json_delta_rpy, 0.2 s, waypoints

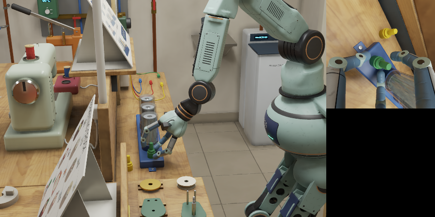R 516 177 32, 63 -6 -77, 34 -87 35, 45, tips 0 -31 147, 26 15 146, -26 16 147. Base. Camera 603 1614 747, -8 -93 -37, -100 9 -2

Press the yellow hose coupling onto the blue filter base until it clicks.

{"arm": {"position": {"x": -9.4, "y": 1.3, "z": 30.0}, "rotation": {"roll": 0.7, "pitch": 0.1, "yaw": 2.0}, "grip": 0.26, "thumb": {"thumb_x": 0.0, "thumb_y": 1.0, "thumb_z": 0.0}, "index": {"index_x": -3.0, "index_y": -2.0, "index_z": 1.0}, "middle": {"middle_x": 4.0, "middle_y": -3.0, "middle_z": 0.0}}, "base": {"forward": -0.1, "left": 0.1, "turn_left": 0.0}}
